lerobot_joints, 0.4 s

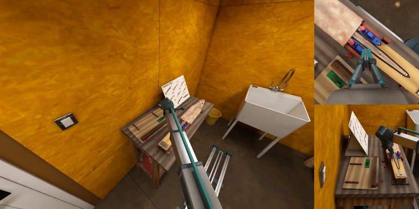R joints -50 92 152 152 -32 -97 97, 616 493 112, 34 -40 -85, -77 -64 0, 0. Torso joints 646. Base. Camera 19 225 789, 60 51 -62, 65 -76 0
{"j1.pos": -50.1, "j2.pos": 92.1, "j3.pos": 152.2, "j4.pos": 152.3, "j5.pos": -31.5, "j6.pos": -97.2, "j7.pos": 97.4, "grip.pos": 0, "t1.pos": 646.2, "forward.pos": 0.0, "left.pos": 0.0, "turn_left.pos": 0.0}

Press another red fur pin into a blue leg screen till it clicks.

{"j1.pos": -50.1, "j2.pos": 92.3, "j3.pos": 152.4, "j4.pos": 152.4, "j5.pos": -31.0, "j6.pos": -97.4, "j7.pos": 97.1, "grip.pos": 0, "t1.pos": 645.7, "forward.pos": -0.1, "left.pos": 0.0, "turn_left.pos": 0.0}
